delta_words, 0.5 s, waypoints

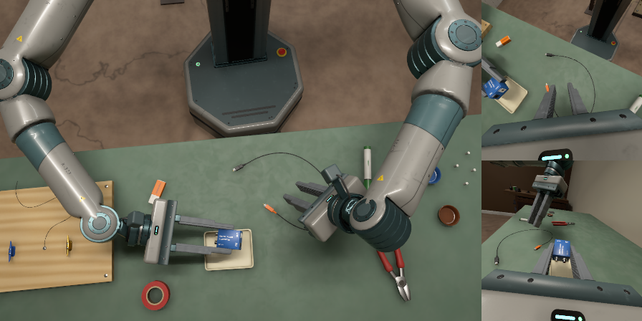R -38 755 19, 95 29 -10, -10 -2 -99, 39. L 118 757 120, -36 88 32, 71 3 70, 30. Camera 1692, -1 97 25, 100 1 0

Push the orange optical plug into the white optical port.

R up 1 near 2 cw 1 close 10 L left 42 down 43 near 39 tipaway 6 ccw 9 tipleft 4
